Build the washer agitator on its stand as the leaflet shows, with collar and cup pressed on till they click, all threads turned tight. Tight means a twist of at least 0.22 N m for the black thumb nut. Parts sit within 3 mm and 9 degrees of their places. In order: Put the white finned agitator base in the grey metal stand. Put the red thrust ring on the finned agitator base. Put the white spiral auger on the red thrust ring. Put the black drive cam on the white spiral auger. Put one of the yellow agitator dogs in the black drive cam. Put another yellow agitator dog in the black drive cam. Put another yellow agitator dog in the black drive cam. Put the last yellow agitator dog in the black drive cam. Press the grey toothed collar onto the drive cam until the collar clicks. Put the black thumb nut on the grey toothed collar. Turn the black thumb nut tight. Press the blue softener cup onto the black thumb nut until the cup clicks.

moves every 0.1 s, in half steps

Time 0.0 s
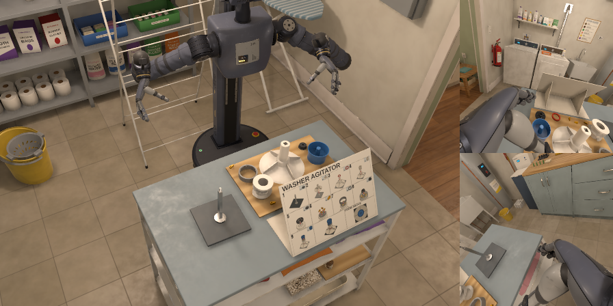C547 R429799588570557458432536436096t515488623i521606624m504606625r487607622l472604602e398823677 L604787614458564435421510561096t515512623i521394624m504394625r487393622l472396602e647814702

hold
R500496500 L500496500
R500486500e500488500 L500486500e500488500
R500474500e500474502 L500474500e500474502
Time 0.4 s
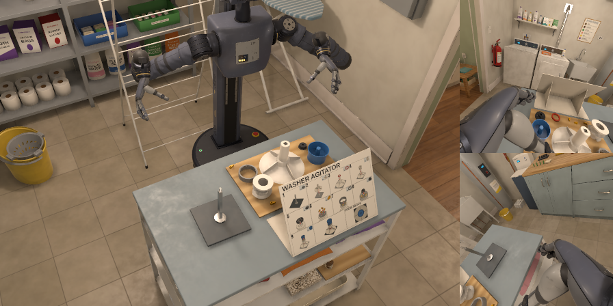C547 R429798588570557458432536436096t515488623i521606624m504606625r487607622l472604602e398822677 L604785614458564435421510561096t515512623i521394624m504394625r487393622l472396602e647813701

R500464500e500462502 L500462502e500462502
R500454502e499456496 L500454502e502456498
R500446500e496452493 L500446500e500452492
R500452500e497454496 L500452498e499456496
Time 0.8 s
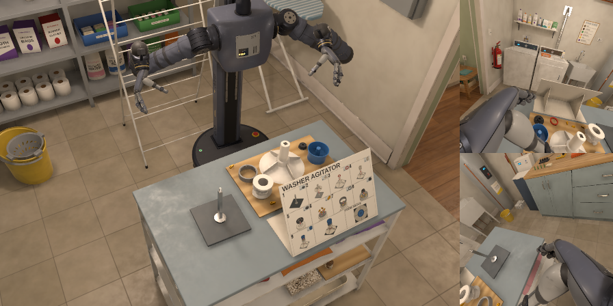C547 R429787588570557458432536436096t515488623i521606624m504606625r487607622l472604602e397813676 L604774614458564435421510561096t515512623i521394624m504394625r487393622l472396602e647804700

R500458500e500458502 L500458500e500458500
R500460500e500460502 L500460502e500460502
R500458500e500460500 L500460502e500460500
R500458500e500460500 L500460500e500458500
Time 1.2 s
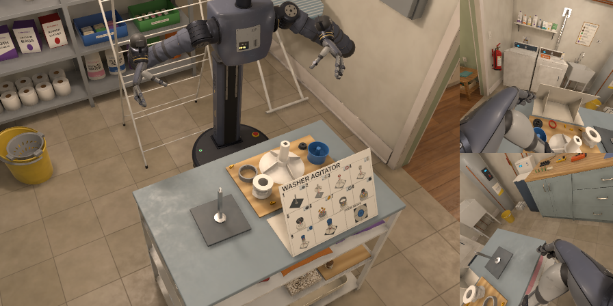C547 R429778588570557458432536436096t515488623i521606624m504606625r487607622l472604602e397803676 L604765615458564435421510561096t515512623i521394624m504394625r487393622l472396602e647795700

R500458500e500460500 L500458498e500458500
R500460500e500460502 L500458500e500458500
R500458500e500460500 L500458500e500458500
R500458502e500458500 L500458500e500458500
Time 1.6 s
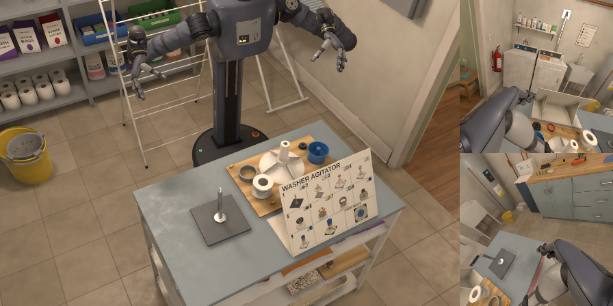C547 R428770588570557458432536436096t515488623i521606624m504606625r487607622l472604602e397794676 L604757614458564435421510561096t515512623i521394624m504394625r487393622l472396602e647786700

R500458500e500458500 L500460500e500460500
R500460500e500460502 L500460500e500460502
R500464500e503462504 L500464500e499462504
R500472500e504466509 L500472502e500466510
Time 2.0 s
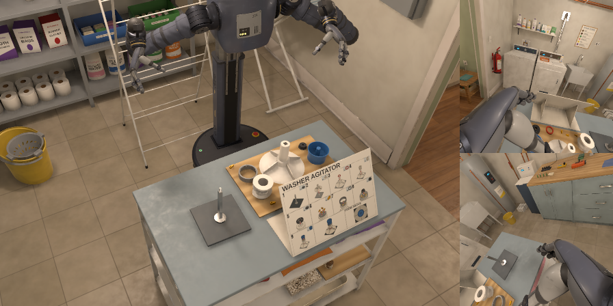C547 R428760588570557458432536436096t515488623i521606624m504606625r487607622l472604602e398786677 L604748614458564435421510561096t515512623i521394624m504394625r487393622l472396602e647777701

R500484500e504480507 L500484502e500480508
R500496502
hold
hold
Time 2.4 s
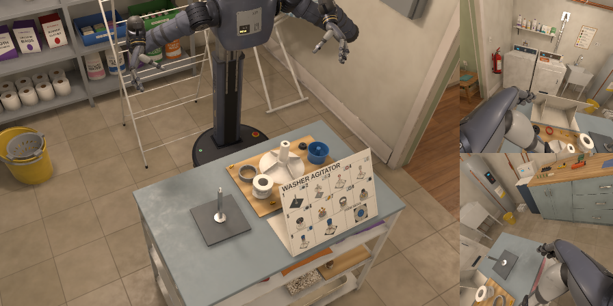C547 R428760588570557458432536436096t515488623i521606624m504606625r487607622l472604602e398783678 L604747614458564435421510561096t515512623i521394624m504394625r487393622l472396602e647774702

hold
hold
B500500496
B500500485
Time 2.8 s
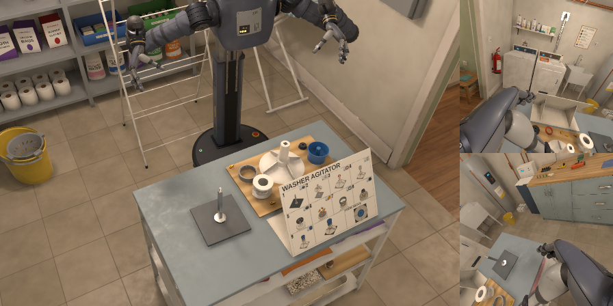C547 R428759588570557457432536436096t515488623i521606624m504606625r487607622l472604602e398783678 L604747614458564436422510561096t515512623i521394624m504394625r487393622l472396602e647774701

B500500470
L496500499 B500500454
R496500501 B500500442
R495500503 L496498499 B500500434
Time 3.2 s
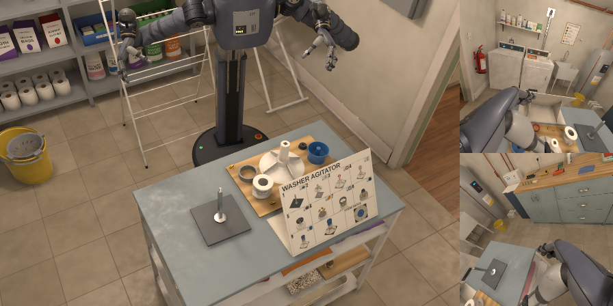C547 R410759603563557447423536447096t515488623i521606624m504606625r487607622l472604602e394783693 L587747602448564443432510572096t515512623i521394624m504394625r487393622l472396602e644774685

B500500431
B500500430
L500500500 B500500433
B500500441
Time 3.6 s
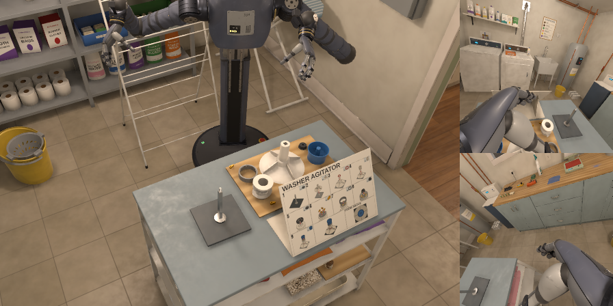C547 R389759627551557436414536464096t515488623i521606624m504606625r487607622l472604602e392783719 L562747589438564454448510585096t515512623i521394624m504394625r487393622l472396602e635774658

B500500452
B500500466
R504498497 L504500501 B500500482
L506500501
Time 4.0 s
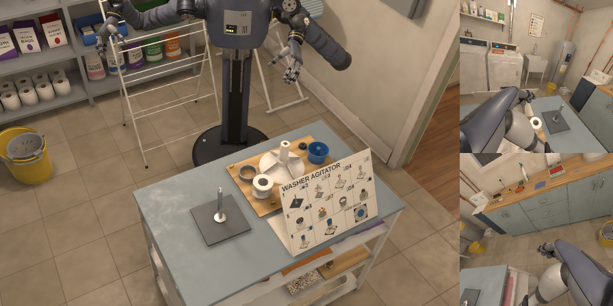C547 R382759638545557431411536471096t515488623i521606624m504606625r487607622l472604602e393783732 L551747586434564460456510589096t515512623i521394624m504394625r487393622l472396602e628774645

R504498497 B500500499
B500500498
B500500496
B500500494
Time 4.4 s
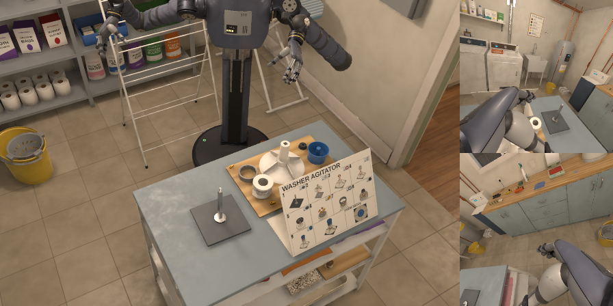C547 R381759639545557431411536472096t515488623i521606624m504606625r487607622l472604602e393783732 L550747585434564460456510589096t515512623i521394624m504394625r487393622l472396602e628774645

R500500500 B500500492
B500500491
B500500490
B500500488
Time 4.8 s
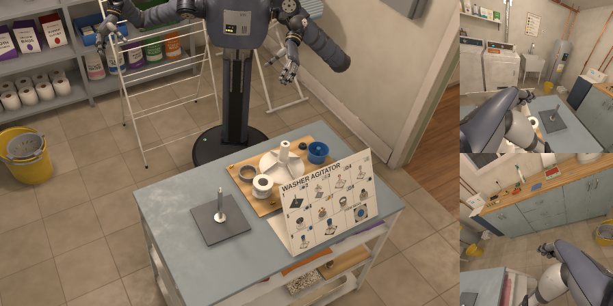C547 R379759643543557430410536475096t515488623i521606624m504606625r487607622l472604602e394783736 L547747584433564462459510591096t515512623i521394624m504394625r487393622l472396602e626774642

B500500487
B500500486
B500500486
R500500500 B500500485
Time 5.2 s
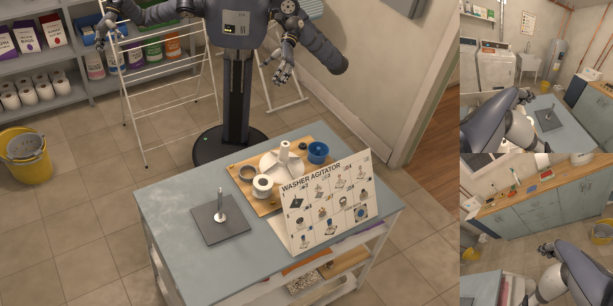C547 R376759648540557428409536479096t515488623i521606624m504606625r487607622l472604602e395783741 L541747583431564465463510592096t515512623i521394624m504394625r487393622l472396602e623774638

B500500484
B500500483
B500500483
B500500482
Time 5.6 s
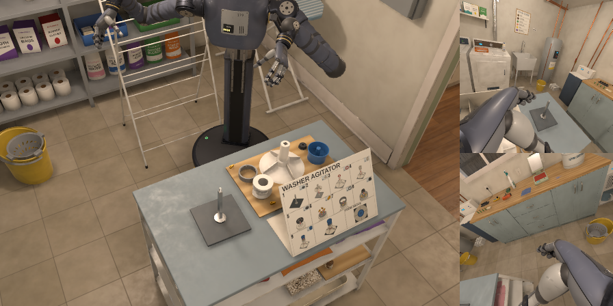C547 R373759655536557426408536483096t515488623i521606624m504606625r487607622l472604602e396783747 L534747582430564469467510594096t515512623i521394624m504394625r487393622l472396602e619774632

B500500482
B500500482
B500500483
B500500483
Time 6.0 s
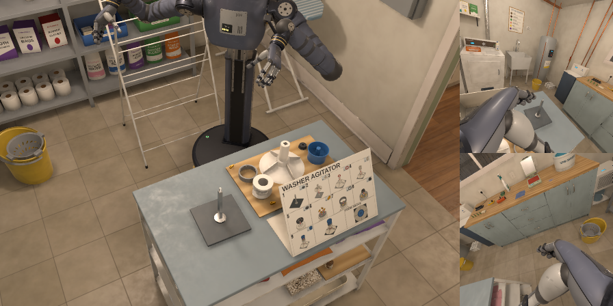C547 R370759663532557424408536488096t515488623i521606624m504606625r487607622l472604602e398783753 L527747581428564473473510596096t515512623i521394624m504394625r487393622l472396602e614774627

B500500483
B500500483
B500500484
B500500485
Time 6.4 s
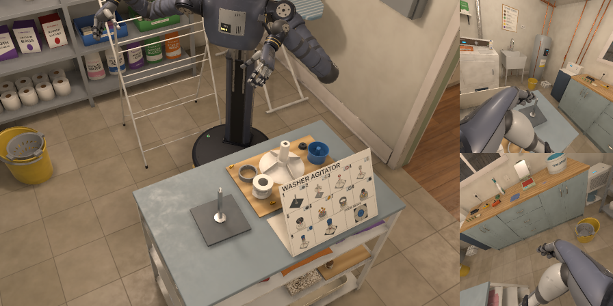C547 R368759670528557423407536493096t515488623i521606624m504606625r487607622l472604602e400783759 L521747581427564476477510597096t515512623i521394624m504394625r487393622l472396602e610774622

B500500486
B500500486
B500500487
B500500489
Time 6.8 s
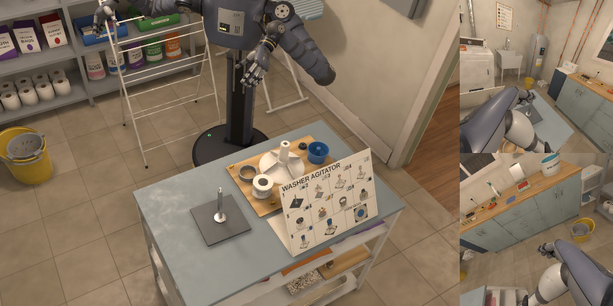C547 R366759676525557422407536496096t515488623i521606624m504606625r487607622l472604602e402783764 L516747581426564479481510598096t515512623i521394624m504394625r487393622l472396602e606774618

B500500491
B500500491
B500500492
B500500494
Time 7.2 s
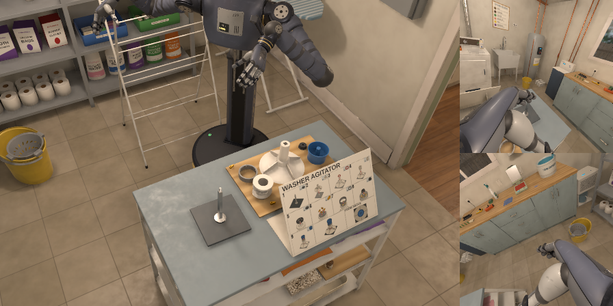C547 R365759680523557421407536499096t515488623i521606624m504606625r487607622l472604602e403783767 L512747581425564481484510598096t515512623i521394624m504394625r487393622l472396602e603774616

B500500496
hold
hold
hold
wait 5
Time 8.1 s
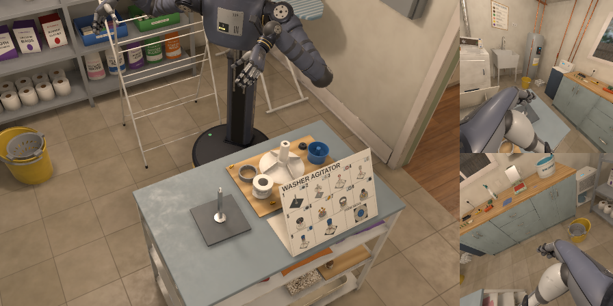C547 R365759681523557421407536499096t515488623i521606624m504606625r487607622l472604602e404783767 L511747581425564481484510598096t515512623i521394624m504394625r487393622l472396602e602774615

hold
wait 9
B503500499
B512500497
B526500493
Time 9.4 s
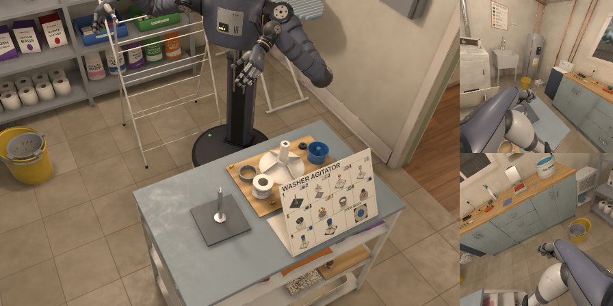C547 R365759681522557421407536500096t515488623i521606624m504606625r487607622l472604602e403783766 L510746580425564481485510598096t515512623i521394624m504394625r487393622l472396602e601774613

B539500489
B550499487
B557499485
B560499485
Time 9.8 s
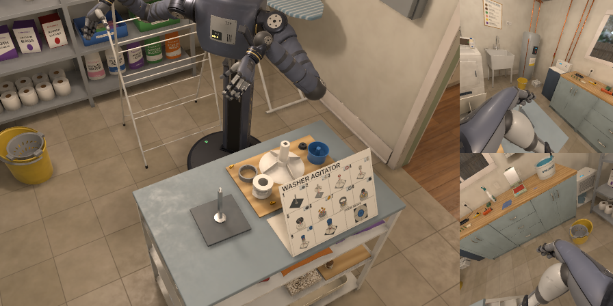C547 R357759669520557420407536503096t515488623i521606624m504606625r487607622l472604602e398783751 L500747563425564484488510599096t515512623i521394624m504394625r487393622l472396602e590774590

B559499485
B555499485
B547499488
B535500491
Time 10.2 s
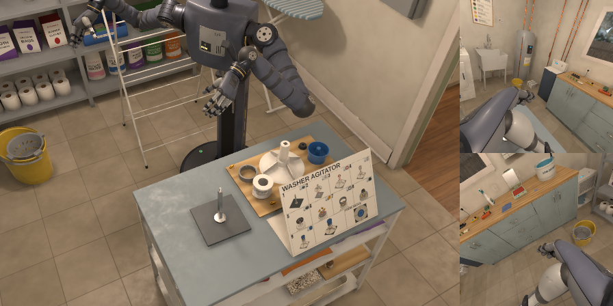C547 R345760651516557419407536508096t515488623i521606624m504606625r487607622l472604602e391783734 L482747538424564488493510599096t515512623i521394624m504394625r487393622l472396602e576774565

B522500496
hold
hold
hold
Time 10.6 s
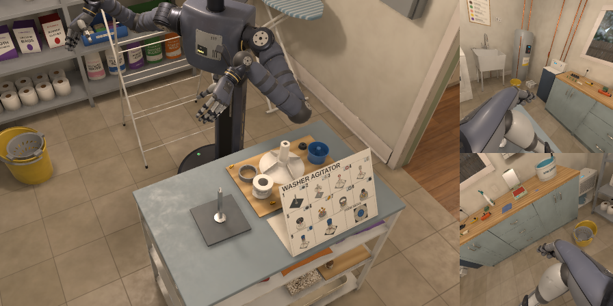C547 R342760647515557419407536508096t515488623i521606624m504606625r487607622l472604602e389783730 L479747533424564489494510599096t515512623i521394624m504394625r487393622l472396602e573774560

hold
hold
hold
hold
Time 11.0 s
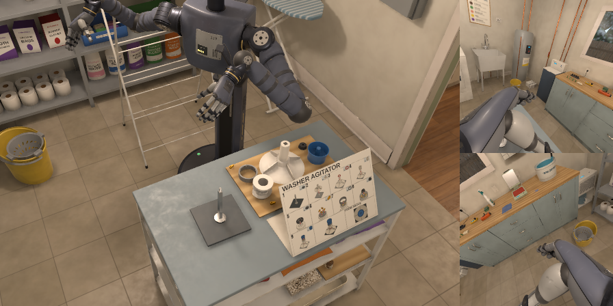C547 R343760647515557419407536508096t515488623i521606624m504606625r487607622l472604602e390783730 L479747534424564489493510599096t515512623i521394624m504394625r487393622l472396602e573774560

hold
hold
hold
hold
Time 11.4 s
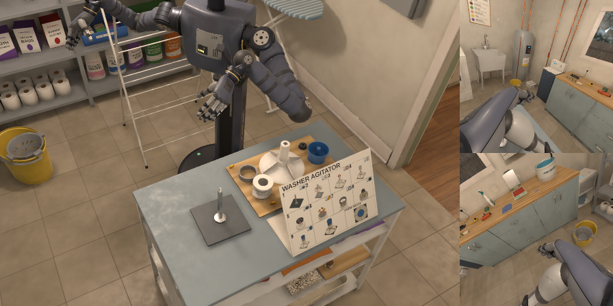C547 R343759648515557419407536508096t515488623i521606624m504606625r487607622l472604602e390783730 L479747534424564488493510599096t515512623i521394624m504394625r487393622l472396602e573774560

Lr500504501
Li501500500m501500500r500524499l501512505
Li502500500m502500500r501558481l504543504
Li502500500r502559455l507562480
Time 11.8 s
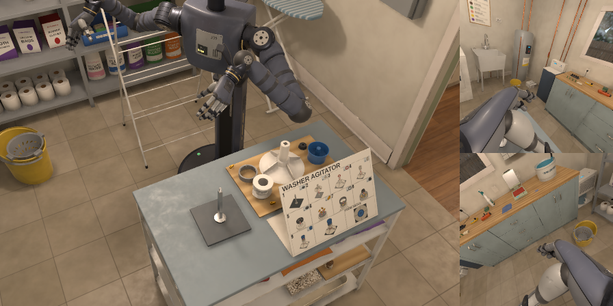C547 R343759648515557419407536508096t515488623i521606624m504606625r487607622l472604602e390783730 L479747534424564489493510599096t515512623i522395624m505394625r487423619l473413608e573774560

Lr503537450l506549456
Lr502510468l503521457
Ll500502479
Ll500500495
